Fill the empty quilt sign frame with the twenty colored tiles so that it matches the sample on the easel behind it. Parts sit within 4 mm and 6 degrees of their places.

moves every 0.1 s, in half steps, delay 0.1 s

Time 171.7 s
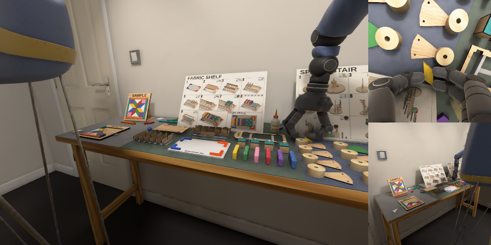C515 R610561400489599502403489520014t500479659i515514661m485517660e592415310

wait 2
R498496497
R498492497
R496484498
R493478500
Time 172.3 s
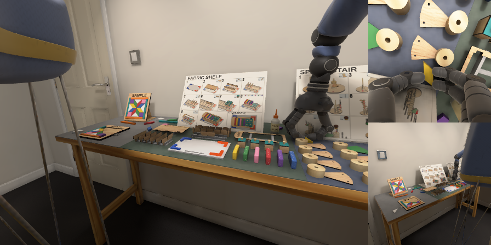C515 R609560400489599502403489520014t500479659i515514661m485517660e592415309

R482476501e499508494
R471478503
R464480505500498500500
R457482506
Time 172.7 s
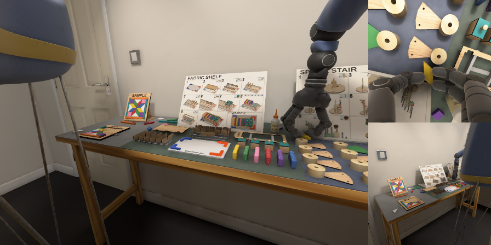C515 R604556401489599502403489520014t500479659i515514661m485517660e592416306

R449480509500498500500
R442478511500498500500
R425474514
R407470519498498501500e501502509
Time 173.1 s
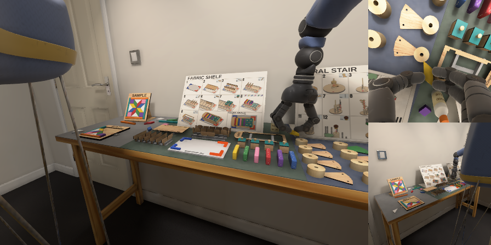C515 R595553403490599502402490518014t500479659i515514661m485517660e591416305

R391468524498496501500e503502521
R383466526e503502526
R379468526498496501500e505498536
R377470527499496503500e506498545
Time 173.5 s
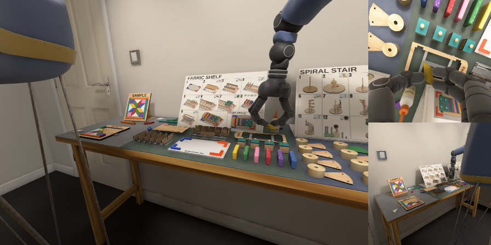C515 R568545409490600501402490516014t500479659i515514661m485517660e592416310

R374474527499496503500
R374476527499496503500
R375478528500494500500
R375480528500494500500
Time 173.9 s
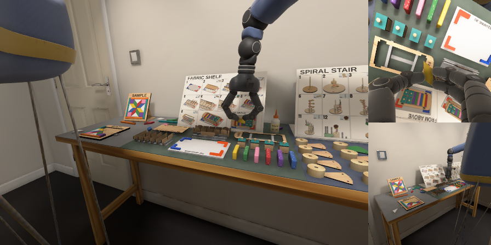C515 R542541415490600500401490513014t500479659i515514661m485517660e593414325

R374484527499496503500
R374486527499496503500
R374488527499494503500e489492613
R373490528501494502500e483490621
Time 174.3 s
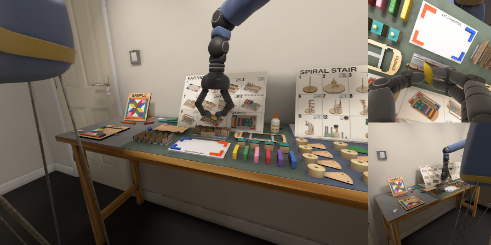C515 R516539421490599499401490509014t500479659i515514661m485517660e592413348

R374494527501494502500e474490626
R373496525499492503500
R374498527500492500500
R374502527500492500500e443502642
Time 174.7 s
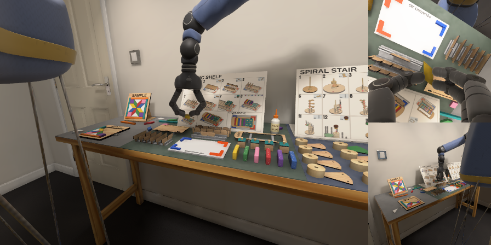C515 R493538427490599499401490505014t500479659i515514661m485517660e584412379

R374504527501492502500e437504634
R374506527501492502500e430506631
R373508525501492502500e423512626
R374510527501490502500e413516620
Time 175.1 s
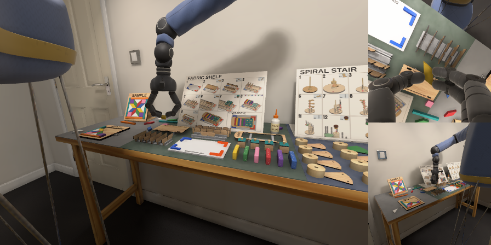C515 R467540433490600499400490499014t500479659i515514661m485517660e567413410

R374514527501490502500e406522613
R376518526501490502500e401526604
R376520526501488502500e397524597
R377522527501486502500i500493496m500499499e392528588
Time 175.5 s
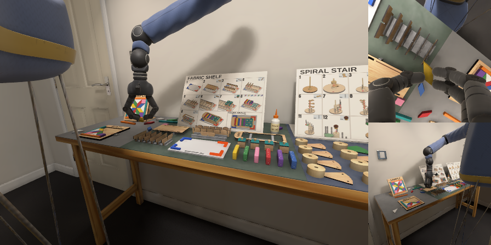C515 R440544439490599498401490492014t500479659i515514661m485517660e544417435

R378524525501488502500e393530578
R380526524501488502500e392530570
R379526526503486501500e387532564
R382528524503486501500e390532554
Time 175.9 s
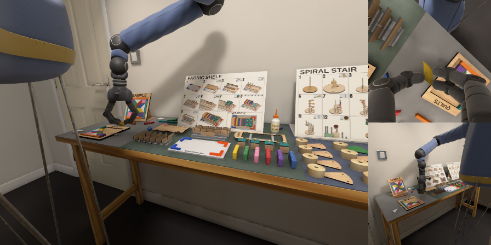C515 R411550446490599497402490481014t500479659i515514660m485517659e519423452

R402528518501488502500e409530539
R427524514501492502500e435526524
R457518506e469520511
R482508501
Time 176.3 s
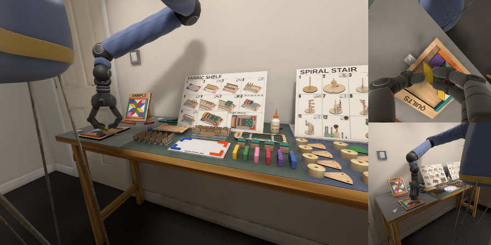C515 R395556449490599496404489475014t500479659i515514660m485517659e503428459

hold
R499498498
hold
hold
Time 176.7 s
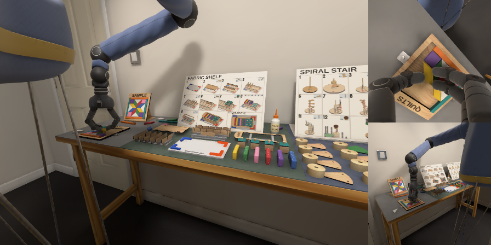C515 R395557449490599497404489475014t500479659i515514660m485517659e502428459

hold
R499498498500498500500
hold
hold
hold
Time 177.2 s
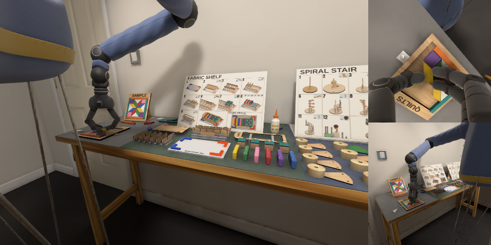C515 R395557449489599496404489474014t500479659i515514660m485517659e503428459

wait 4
R499504498m500499501
R499510498
R496510498
R495508496
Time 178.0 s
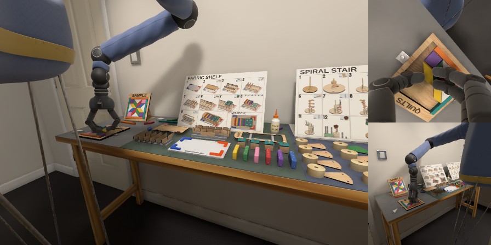C515 R395558449489599496404489474014t500479659i515514660m485517661e502429459

R495506496
hold
hold
R499500498
hold
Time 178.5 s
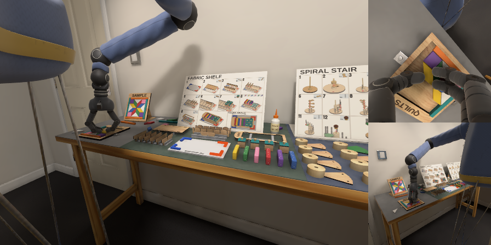C515 R394559449489599496404489474014t500479659i515514660m485516660e502430459

hold
hold
Rt500503499i500497499
R499498498t500501500i500499500
R501494497t500498500i500502500m500502500
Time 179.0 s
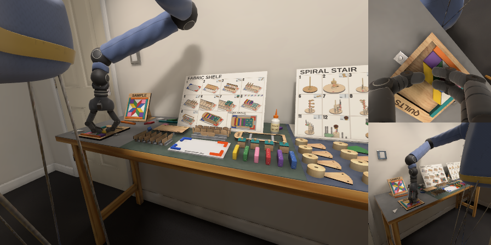C515 R394559449489599496404489474014t500478659i515514660m485516660e502430459

R507488496502502499500t500497500i500503500m500503500
R524478493500508500500t500495500i500506500m500506500
R543468491499516498500t500491500i500513500m500511500
R574460487499526498500t500494500e577472469
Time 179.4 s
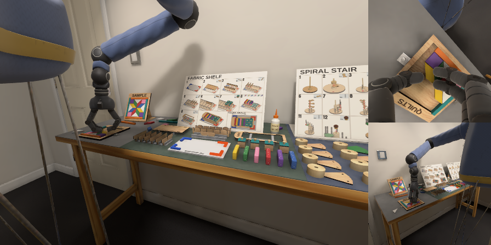C515 R398556448489599497403489478023t500474660i515519660m485521660e508428457

R598458485498534497500e598466457
R614458482496538498500t500500499e618466441
R620460479496540498500e621470430
R621460478496540498500e622468420
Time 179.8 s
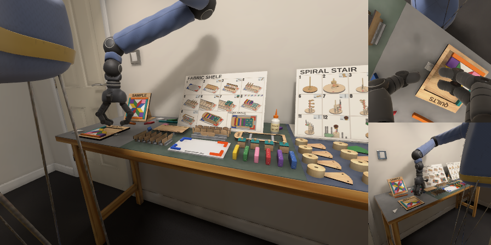C515 R423547445490600498401490507036t500470659i515528660m485529660e531421445

R621462478496540498500e617470411
R624464479498540497500e612470402
R624468479497538495500
R625466480498538497500
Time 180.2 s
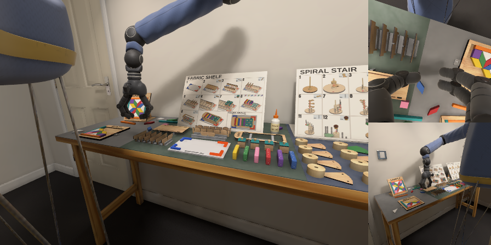C515 R450539440491600499407492535036t500470658i515528660m485529660e555414424

R626472478498538497500e605482374
R626472478498536497500
R624472479498534497500
R626476478499534498500e578488355
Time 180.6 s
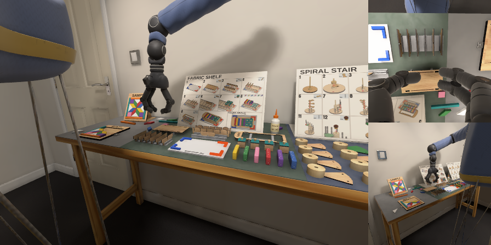C515 R473534437492600500418494557036t500470658i515528660m485529660e576411396

R626478478499532498500e568490354
R626478478499532498500e558500353
R626480478499532498500e547506355
R628484477499530498500e538508358
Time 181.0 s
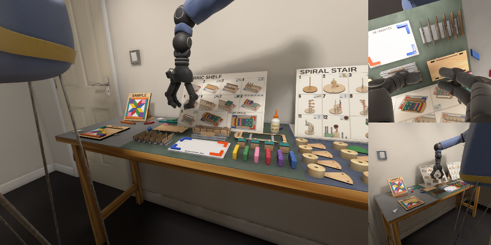C515 R504530431493600502436494577036t500470658i515528660m485529660e589410365

R627484479499530498500
R626486478500530500500
R626486478502528499500
R628488477502526499500
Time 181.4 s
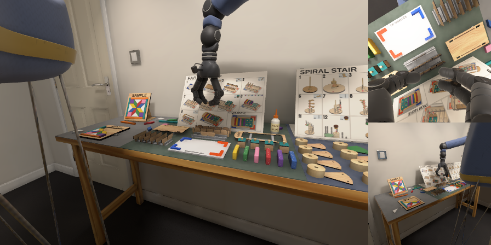C515 R528528428492600503452494587036t500470658i515528660m485529660e593412336

R629490478500526500500
R627492479500526500500e496514414
R622492480500526500500e495518424
R614492482502524499500e495514440
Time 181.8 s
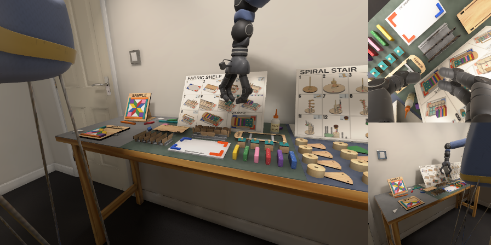C515 R556526423492600505470493595036t500470658i515528660m485529660e593415317

R604494484502520499500e495508456
R588496488500516500500e496506470
R575498493500514500500e498504485
R568500498501512497500e498500489
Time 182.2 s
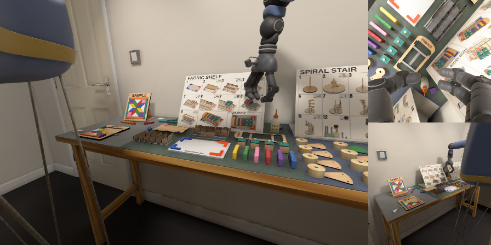C515 R579526420491599506485492599036t500470658i515528660m485529660e592417310

R566500499501512497500e499502494
R559502503499510498500
R552508507499510498500
R548512511499510498500
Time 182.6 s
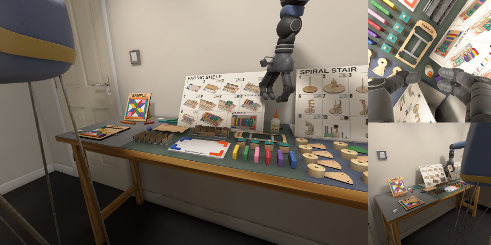C515 R591527421492599507491493599036t500470658i515528660m485529660e592416310

R546514515500508496500
R539518519500506496500
R529524522497506495500
R524530525497506495500
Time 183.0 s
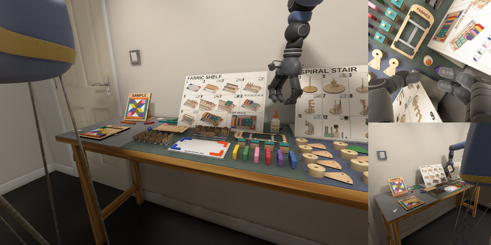C515 R602532425494600505498494600036t500470658i515528660m485529660e593415317

R518534531498504492500
R512534528498502492500
R506532522498502492500
R501532518499500494500
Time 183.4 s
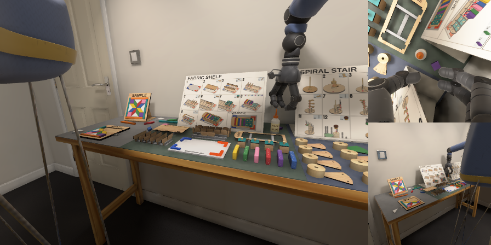C515 R605540432498600503500497600036t500470658i515528660m485529660e593414328

R497532515499500494500
R496532516500498493500
R498532513
R497532511500498496500
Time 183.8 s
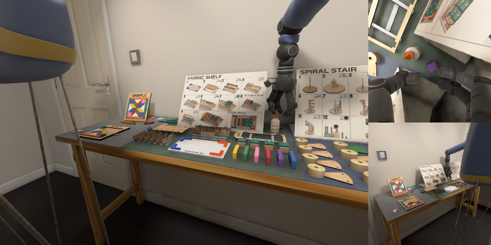C515 R605547435502600502499498600036t500470658i515528660m485529660e593414335

R496530509500498496500
R496524505500498496500
R497514502
hold
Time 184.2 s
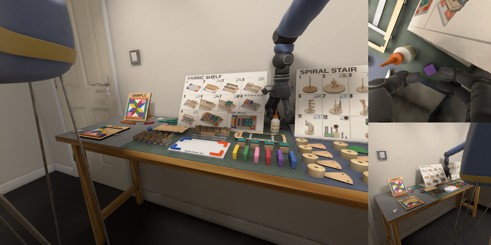C515 R605554437504600501497499600036t500470658i515528660m485529660e593414340

R499498498
hold
hold
hold
R496500498
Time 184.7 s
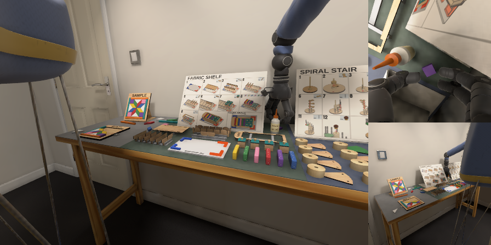C515 R605554437504600502497499600036t500470658i515528660m485529660e593414340

R496504498499496498500
R496508498497494499500
R495512499497492499500
R495512499500488500500
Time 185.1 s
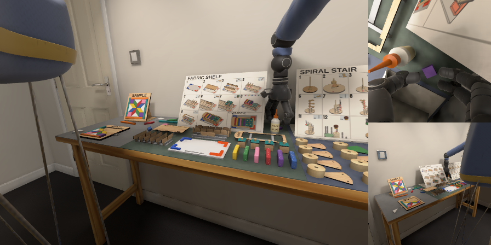C515 R605557437505600500492500600036t500470658i515528660m485529660e593415342

R495508499500486500500
R494504497497486499500
R492504498497486499500
R495508499
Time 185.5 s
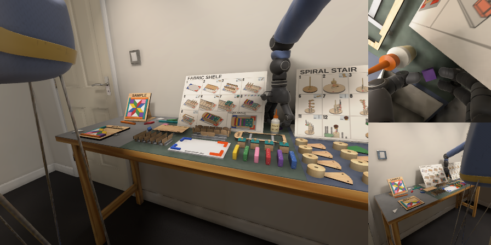C515 R604559437505600499482501598036t500470658i515528660m485529660e593415344

R498510497500496500500e499498514
R498508497e498496517
R497502499
hold
